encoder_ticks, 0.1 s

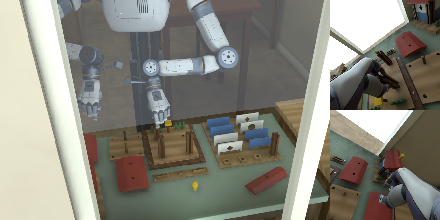R joints 68 38 -87 111 34 -77 78, 545 -108 201, 0 0 -100, 100 0 0, 11, tips 15 28 125, 15 65 125, 6 43 74, -10 40 66, -21 39 59. L joints 32 30 -72 114 -1 -97 92, 447 100 91, 6 0 -100, -92 -38 -6, 7, tips 13 -33 124, 18 -64 124, 6 -44 71, -10 -40 66, -21 -39 60. Torso joints 831. Base. Camera 1729 257 1066, -81 -8 -57, -6 100 -4
2823,2486,1063,3309,2438,1175,2936,11,15,28,125,15,65,125,6,43,74,-10,40,66,-21,39,59,2408,2388,1225,3349,2032,949,3098,7,13,-33,124,18,-64,124,6,-44,71,-10,-40,66,-21,-39,60,831,0,0,2048

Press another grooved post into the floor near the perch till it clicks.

2825,2485,1064,3308,2440,1174,2934,11,15,28,125,15,65,125,6,43,73,-10,40,66,-21,39,59,2414,2392,1218,3349,2049,948,3102,0,15,-40,122,18,-61,123,6,-44,74,-10,-40,67,-21,-39,59,830,0,0,2048
